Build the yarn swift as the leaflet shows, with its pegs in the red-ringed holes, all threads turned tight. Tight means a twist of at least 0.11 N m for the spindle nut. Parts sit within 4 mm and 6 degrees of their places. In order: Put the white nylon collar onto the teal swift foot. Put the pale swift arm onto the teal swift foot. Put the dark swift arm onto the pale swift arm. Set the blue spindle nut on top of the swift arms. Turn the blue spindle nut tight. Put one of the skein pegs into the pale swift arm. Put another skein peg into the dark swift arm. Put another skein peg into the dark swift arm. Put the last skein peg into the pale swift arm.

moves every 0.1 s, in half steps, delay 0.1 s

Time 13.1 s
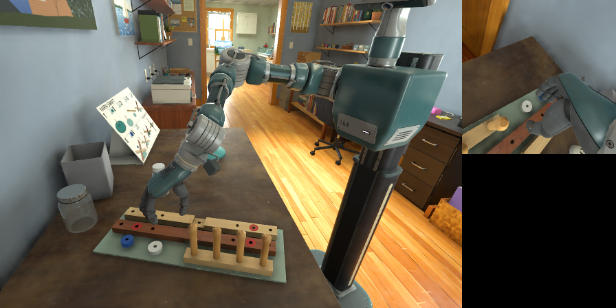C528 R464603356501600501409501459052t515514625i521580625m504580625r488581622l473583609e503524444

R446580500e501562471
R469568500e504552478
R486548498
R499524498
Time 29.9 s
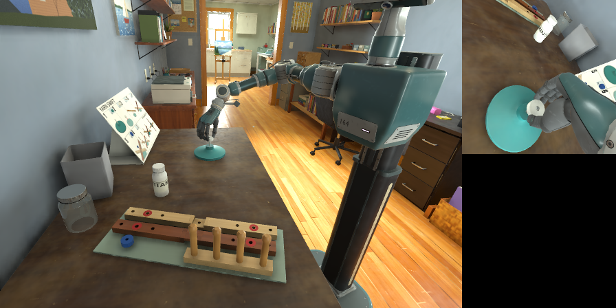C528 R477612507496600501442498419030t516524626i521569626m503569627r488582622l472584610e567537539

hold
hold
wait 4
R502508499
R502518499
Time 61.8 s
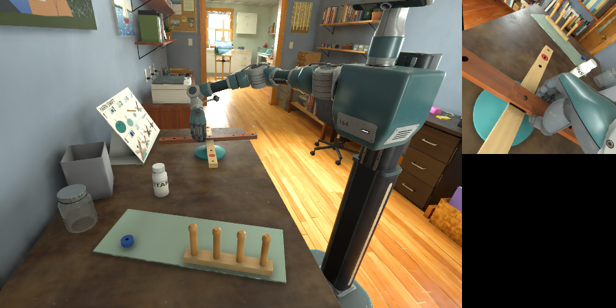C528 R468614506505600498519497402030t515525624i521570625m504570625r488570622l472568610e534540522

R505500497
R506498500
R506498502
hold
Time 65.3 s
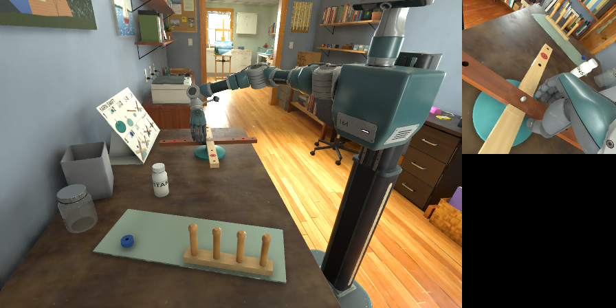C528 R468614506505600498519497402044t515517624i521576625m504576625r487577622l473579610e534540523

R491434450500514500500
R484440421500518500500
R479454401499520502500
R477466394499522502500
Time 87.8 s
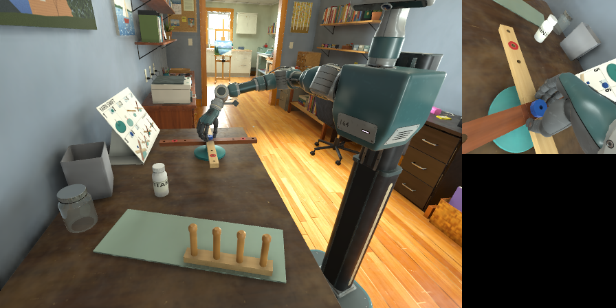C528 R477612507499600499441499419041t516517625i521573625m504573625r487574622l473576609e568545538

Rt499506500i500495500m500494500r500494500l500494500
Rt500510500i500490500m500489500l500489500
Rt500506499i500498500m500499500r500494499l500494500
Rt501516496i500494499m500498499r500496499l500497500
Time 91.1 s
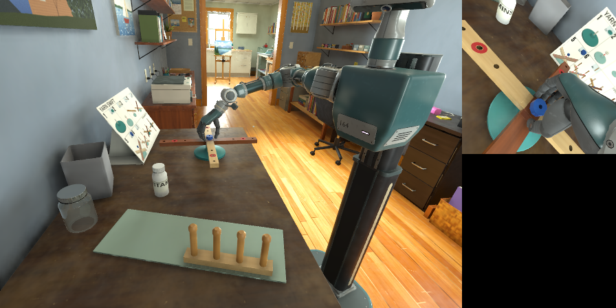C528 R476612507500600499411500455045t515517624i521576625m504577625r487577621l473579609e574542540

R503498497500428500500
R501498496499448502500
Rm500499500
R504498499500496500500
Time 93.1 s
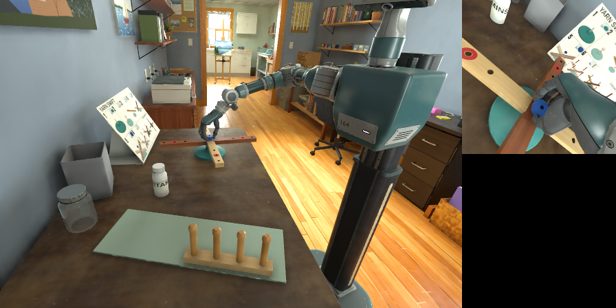C528 R477613507499600499408499461024t508527623i522564625m504568626r487559621l473562609e575542540

Rt515530489i497485495
Rt511516496i499496499m500498499r500505500l500505500
R499496502t510485501i501508500m500509500r501509500l501513500
Rt513481500i501507499m500508499r501509500
R500498500500502500500t511481500i500507499m500508499r500510500l500512500
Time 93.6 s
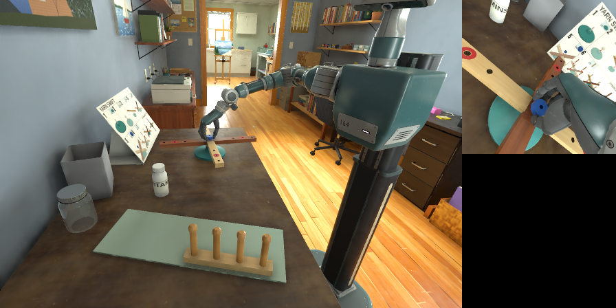C528 R477612507500600499408499461028t513526624i523566626m504570626r488564621l473567609e575542540

Rt499492500i500508500m500504500r499510500
Rt494504500i499506500m500501500
Rt493508500m500499500r500504500
Rt496507500i498500500
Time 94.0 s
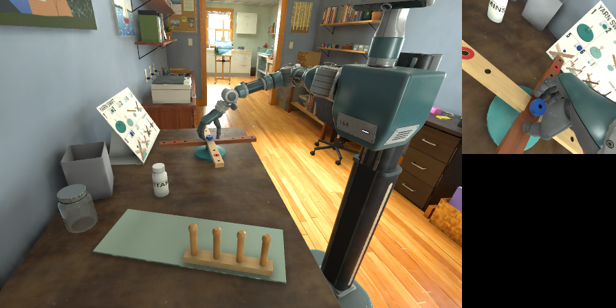C528 R476612507500600499407499462052t519510624i523576625m504578625r487576621l473579610e575542540

hold
hold
hold
R501482498
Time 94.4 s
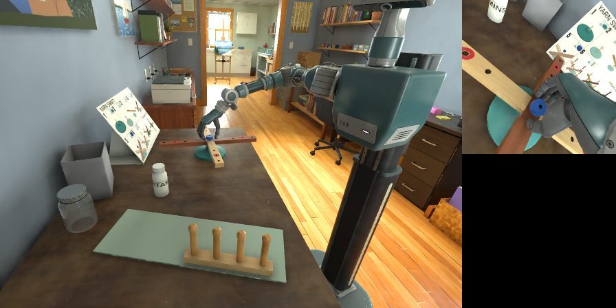C528 R476612507500600499407499462045t515517624i521576625m504577625r488577621l473579610e575542540

R501468498
R503468497
R503476497
R502486499
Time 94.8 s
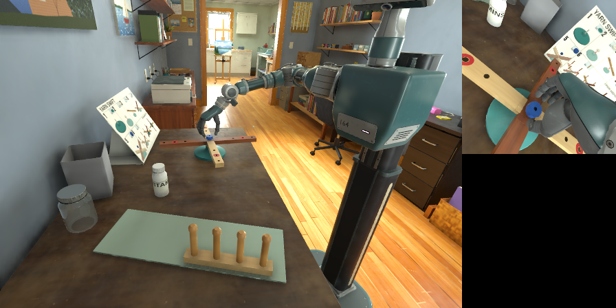C528 R476607507500600499407499462045t515517624i521576625m504577625r488577621l473579610e576542540

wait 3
Rt500499500i500502501
Rt500493501i500506502m500504501r500494498l500499500
Rt500486502i501517502m501514502r501478488l502484497
Rt500477500i502525499m502523501r502466468l505465482
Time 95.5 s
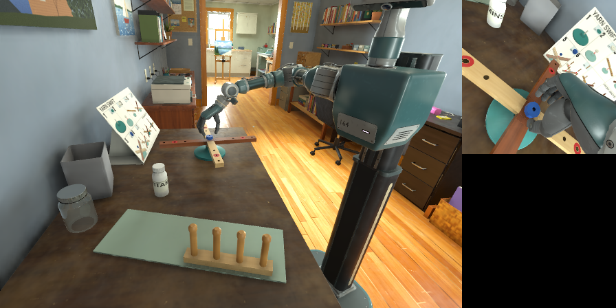C528 R476606507500600499407499462048t515515625i521579626m504578625r488576621l473579610e577542540

Rt501482499i502519498m502523499r502471453l506462460
Rt500485497i501510498m501516498r502485462l505478456
Ri501505499m501508499l501494472
Rl500501488
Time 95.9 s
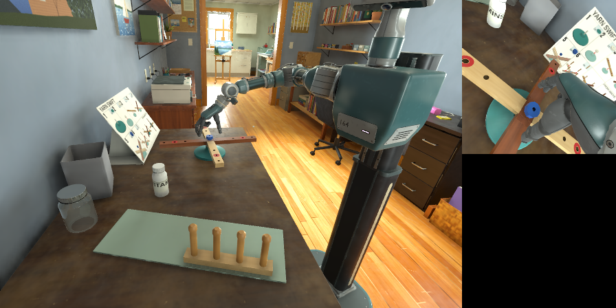C528 R476606507500600499407499462093t515494625i523602625m506601626r490540581l479539581e577542540

Rr500500498
R502494484t500506501i500495500m500494500r500501496l500501497
R502486461t500511501i500489500m500488500
R502482430t500512501i500490500m500488500
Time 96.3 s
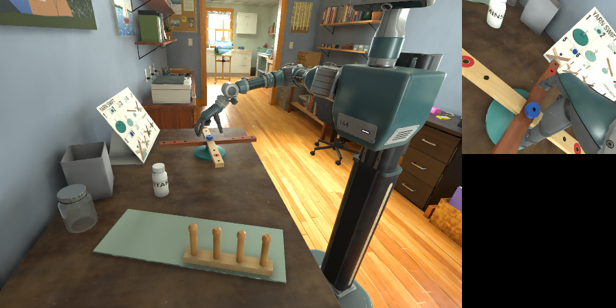C528 R476606507500600499407499462096t515488623i524604625m506606625r490539569l479539561e576541540

R503484404t500513500i500494499m500488500e472496497
R505488389t500512500i500493499m500488500e460498493
R506488386499500502500t500513500i500489500m500488500e449496488
R506488386t500513500i500489500m500488500e443492487
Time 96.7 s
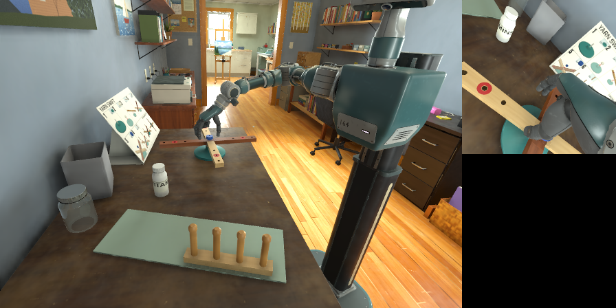C528 R477603488500600499407499462070t515505624i523591626m506589625r490540566l479539560e570541539

R506490386t500511500i500488500m500488500
R506492386498498501500t500502500i500499500m500498500
R506492384t501513498i500493499m500493498r500500498l500500498
R506492386t500501500i500496500m500498500r499500500l500499500
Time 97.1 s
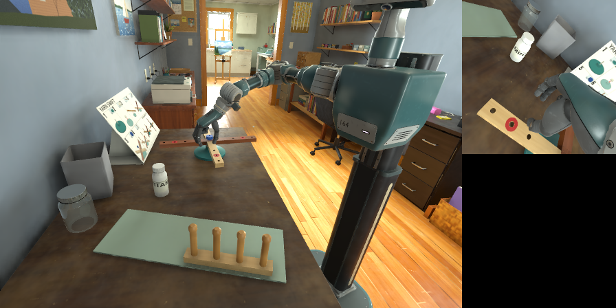C528 R478601464499600499408498462044t515518624i523577626m506576625r490540566l479539560e556538535

R506492386t500505499m500495499r500500499l500499500
R506492386t501516496i499489498m500490498r500501498l500500499e412480441
R506492386499500502500t500498500i500499500m500500501r500500501l500501500e409478430
R506492386m500503501r500500501l500500501
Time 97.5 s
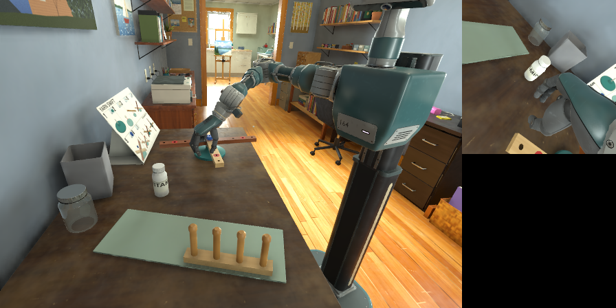C528 R479600440499600498408498461030t515526623i523572625m506570624r490540565l479539559e537535525

R508492386499498502500
R508492386498498501500
R505492388e432488405
R505492388e439488397
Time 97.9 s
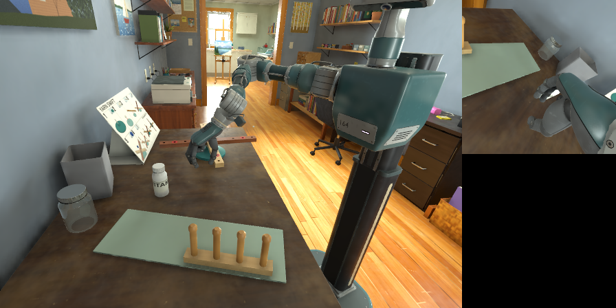C528 R480598415498600498408497460037t515521624i523573625m506573625r490540566l478539560e519531507

R506492386499500502500e447492397
R506494386e455498397
R506492386e463498391
R508496386498498501500e472502395
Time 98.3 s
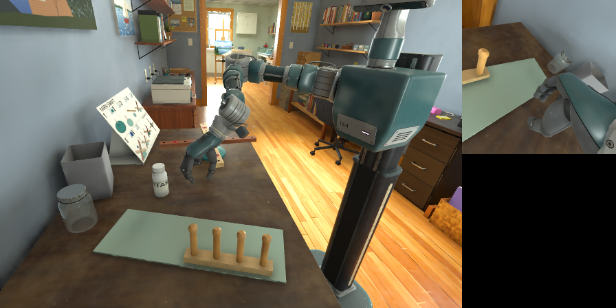C528 R481597394497600498408497460038t515520624i523573625m506573625r490540566l478539560e507529484

R507496388e480506395
R505496389e488506391
R504500391499500502500e495504395
R506504406
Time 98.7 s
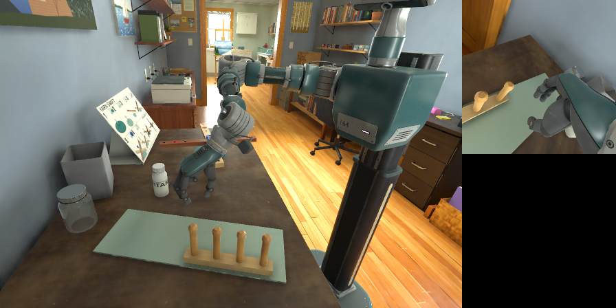C528 R482596367497600497409496460038t515520624i523573625m506573625r490540566l478539560e502530461

R506506431
R504504462
R502502484
hold
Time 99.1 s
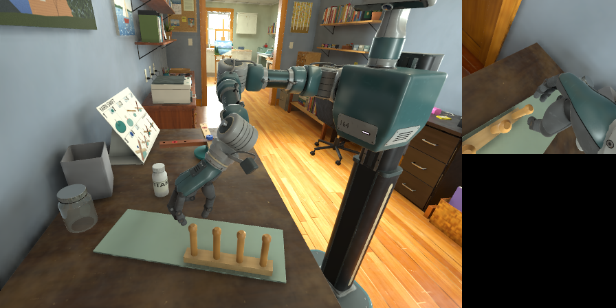C528 R482598352497600497409496460038t515520624i523573625m506573625r490540566l478539560e502531446

hold
hold
R502522501
R500546500502500501500
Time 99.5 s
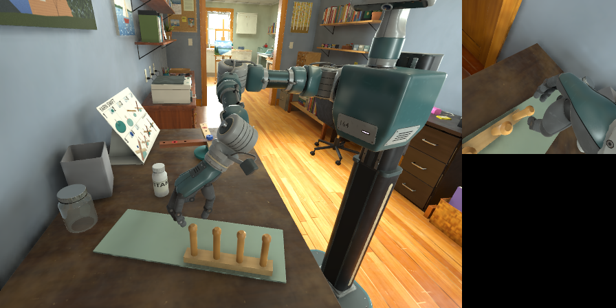C528 R482598351497600496409496460038t515520624i523573625m506573625r490540566l478539560e502532445

R500560500
R502560499e502532492
R504550501e502526492
R504536501499500502500e502518494
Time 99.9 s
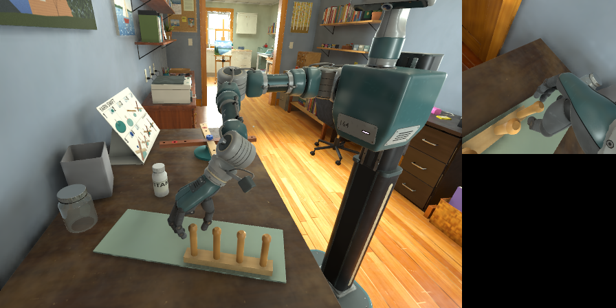C528 R482607351497600497409496460038t515520624i523573625m506573625r490540566l478539560e503538444

R502520499
hold
R502498501
hold
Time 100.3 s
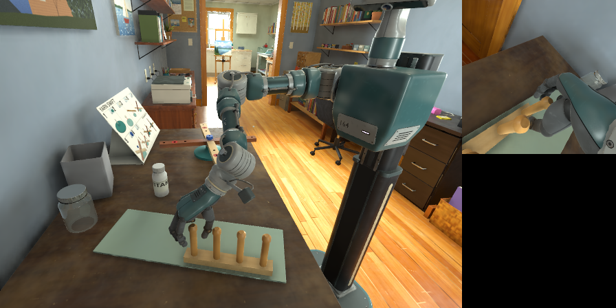C528 R482614351496600497409495460038t515520624i523573625m506573625r490540566l478539560e503540443

Rt500502500i500497500m500497500
Rt500508500i500492500m500492500
Rt500511500i500488500m500488500
Rt500511500i500488500m500488500
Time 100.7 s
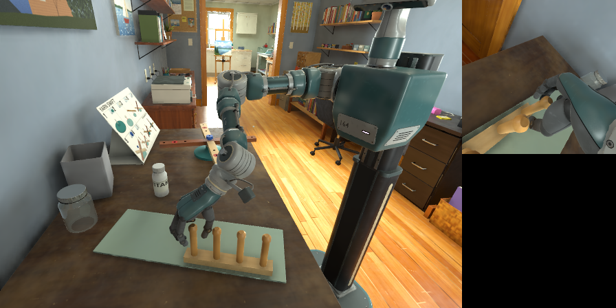C528 R482614351496600497409495460032t515523624i523570625m506570625r490540566l478539560e503540443

Rt500509500i500494500m500495500
Rt500502501i500496500m500496500
Rt500499499i500498499m500498499
R502500499t501504498i499495498m500495498r500500498l501501498
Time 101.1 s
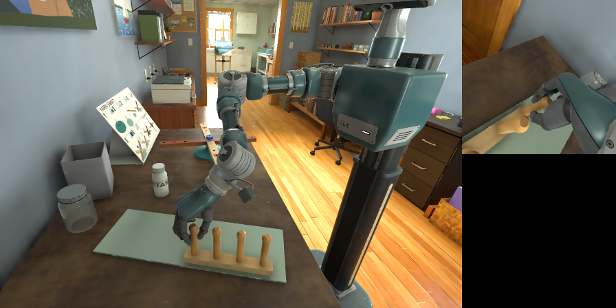C528 R482614351496600497409495460013t515532625i524560626m506561626r490540566l478539560e503540443

Rt501511496i499494498m499494497r500500497
Rt501513496l501501497
Rt501513496i499494498r500500497l501500497
Ri499493498r500500497
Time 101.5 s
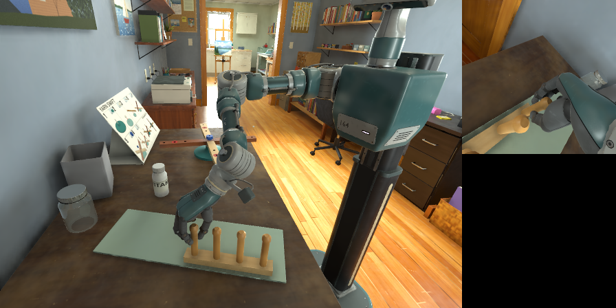C528 R482614351496600497409495460011t515532623i524558625m506558624r490540564l479540558e503540443

Rr500500497l500500498
Rm500495498r500500497l500500498
hold
Rr500501497l500501498
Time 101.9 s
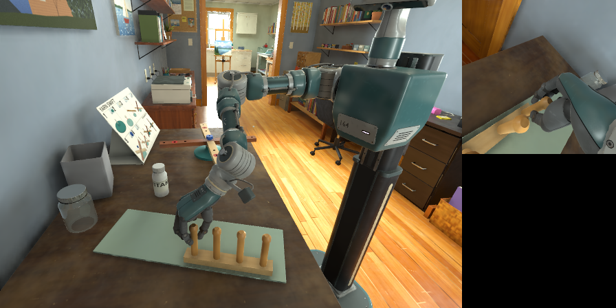C528 R482614351496600497409495460010t515533623i524558625m506558624r490540559l479540554e503540443

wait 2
Rr499501499l500501498
hold
R504498501
Rr500501499
R502498501
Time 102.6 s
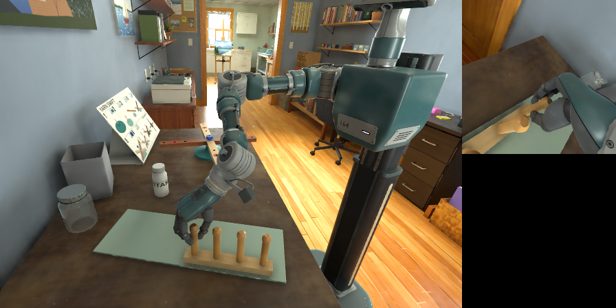C528 R482614351496600497409495460010t515533623i524558625m506558624r490541557l478541551e503540443

hold
hold
R502478499
R501458502
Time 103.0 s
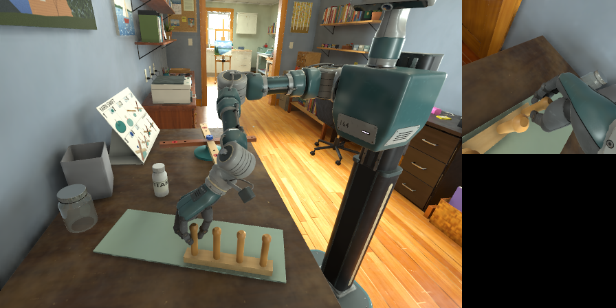C528 R482614352496600497409495460010t515533623i524558625m506558624r490542556l478541551e503540443

R501456519
R500468539
R498474570
R495478594
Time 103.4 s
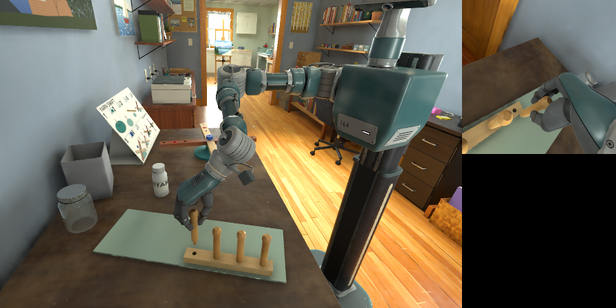C528 R481606357496600497409495460010t515533623i524558625m506558624r490542556l478541551e502536449

R494480606e505474605
R494482608i498492497m500496499r500501499e512472603
R496482609
R496484609
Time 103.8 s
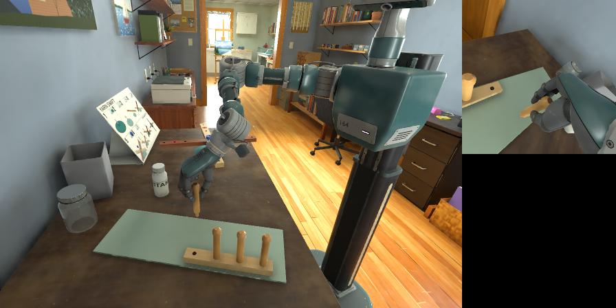C528 R479601380496600497409495460010t515533623i524558625m506558625r490543556l478541551e503532470

R495486611
R493484610e546492606
R494484608e554492606
R496484609e563500604
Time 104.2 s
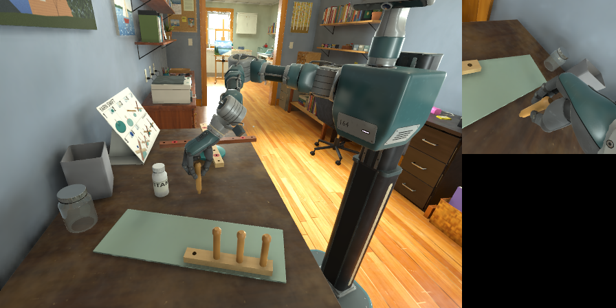C528 R478599404496600497409495460010t515533623i524558625m506558625r490543556l478541551e511530494

R493484610e570506595
R493486610e576508589
R494484608
R496484609
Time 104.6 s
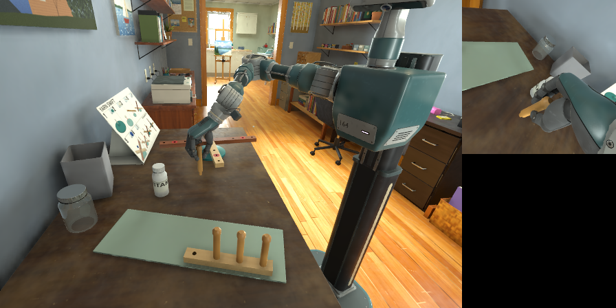C528 R475595428495600497409495460010t515533623i524558625m506558625r490543556l478541551e526531515

R495486611
R493486610
R493486610
R493486610
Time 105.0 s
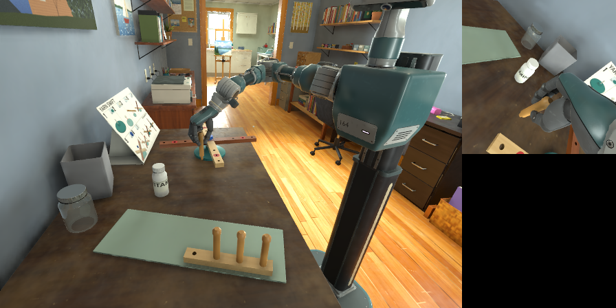C528 R474592452495600497409494460010t515533623i524558625m506558625r490543556l478541551e544535530

R493488610
R494488608
R493488610502500501500e558522516
R493488610e551526512
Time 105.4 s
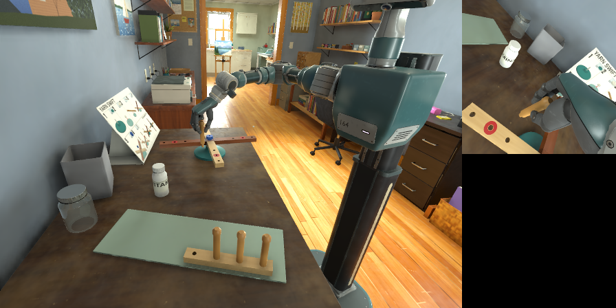C528 R472590473495600497409494460010t515533623i524558625m506558625r490543556l478541551e561539537

R493490610
R493492610
R493492610
R493492610
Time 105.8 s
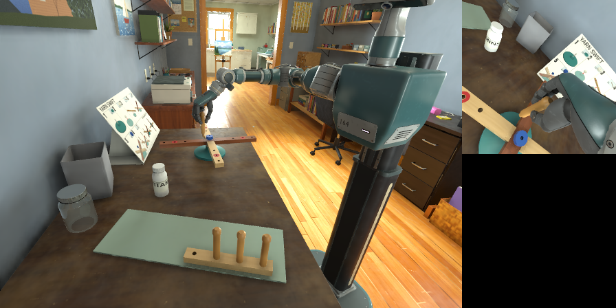C528 R469588500495600497409494460010t515533623i524558625m506558625r490543556l478541551e571543539

R493492610e510512501
R493496610e502514499
R494498608
R494502608
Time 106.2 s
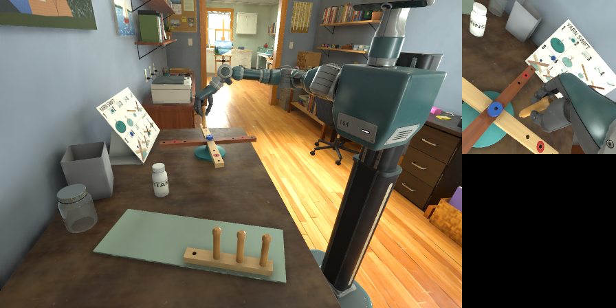C528 R467587524495600497409494460010t515533623i524558625m506558625r490543556l478541551e574546539

R493510604
R493518595
R496526569
R500526539
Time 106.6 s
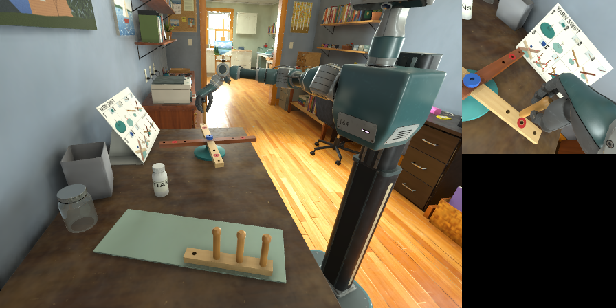C528 R465590545495600497409494460010t515533623i524558625m506558625r490543556l478541551e569545539

R502516515
R501504502502500501500
hold
R503498497
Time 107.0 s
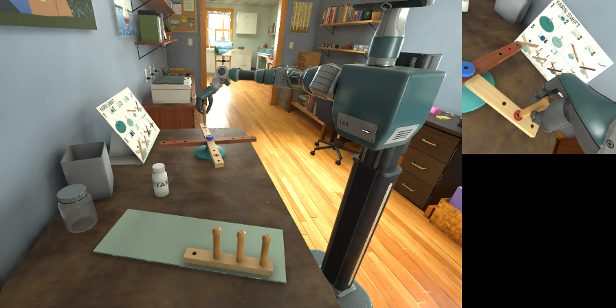C528 R465593549494600497409494459010t515533623i524558625m506558625r490543556l478541551e568544538

Rt502511497m501495498
hold
R503498497
R503498495
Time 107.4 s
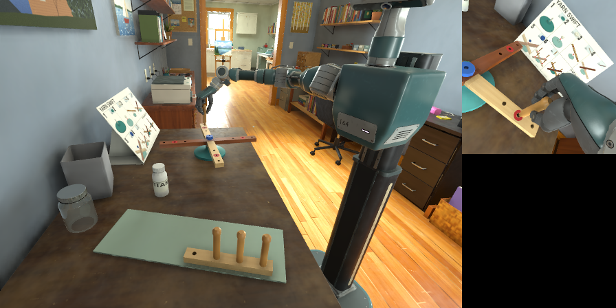C528 R465593549494600497409494459010t515532624i524557625m507558625r490543556l478541551e568544538

hold
hold
hold
R501504498
R498508499
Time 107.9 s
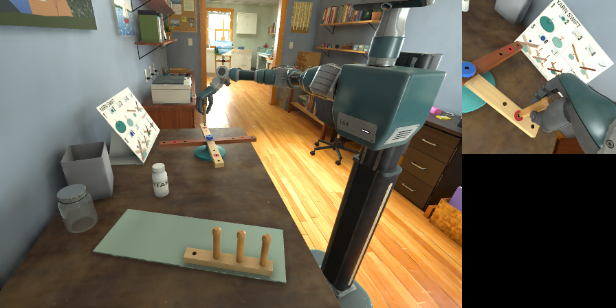C528 R465593549494600498409494459010t515532624i524557625m507558625r490543556l478541551e568544538

R498508499
R501506498
hold
hold
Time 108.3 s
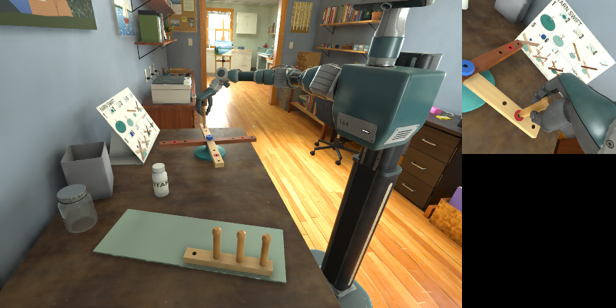C528 R465595549494600497409494459010t515532624i524557625m507558625r490543556l478541551e567544538

hold
R504502499
R504504499
R502506499
R503504497
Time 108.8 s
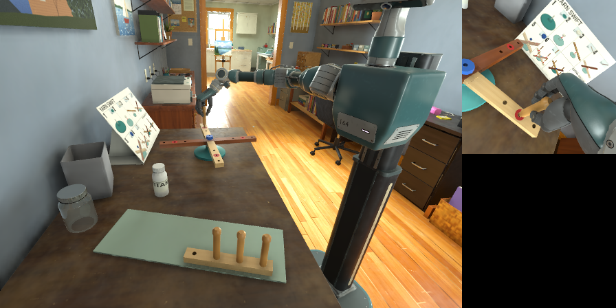C528 R465596549494600497409494459010t515532624i524557625m507558625r490543556l478541551e567544538

R503502497
R503502497
hold
hold
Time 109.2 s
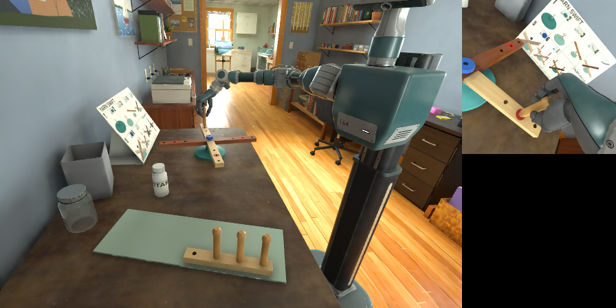C528 R465597549495600498409494459010t515532624i524557625m507558625r490543556l478541551e567544538

hold
R502500499
R502502499
R504504499
R507506498
R509508498t503512497
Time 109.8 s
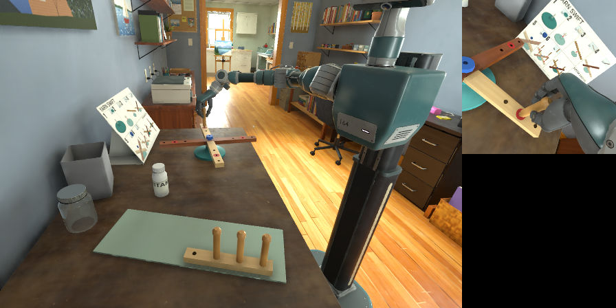C528 R465598549494600497409494459010t515532624i524557625m507558625r490543556l478541551e567544538

R511510499
R511508499
R509506498
hold
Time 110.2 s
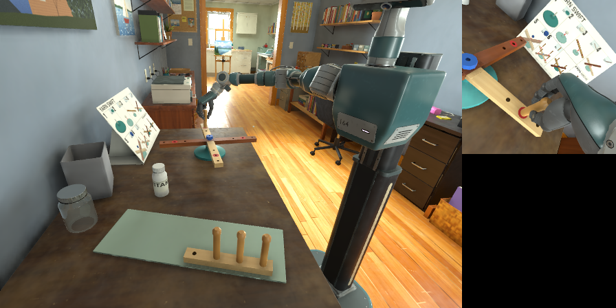C528 R466600549494600497409494460010t516532624i524558625m507557625r490543556l478541551e568545538

hold
hold
Rt500492500i500503500m501503500
Rt501491500i499503500
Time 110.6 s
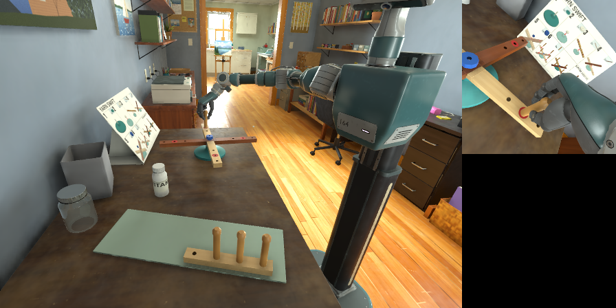C528 R466601549494600497409494460010t516532624i524558625m507557625r490543556l478541551e568545538

Rt501490501i499503500
Rt500490500i499503500m500503499
Rt498494500i499503500m499503500
Rt498497500i499503500m499503500
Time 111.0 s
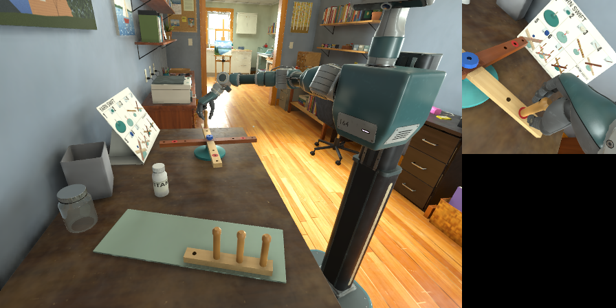C528 R466600549494600497409494459024t517522625i523561625m508561625r490543556l478541551e568545538

Rt499500500i499503500m499504500
Ri499503500m499504500
Rt500501500i499503500m499504500
Ri499503500m499505501
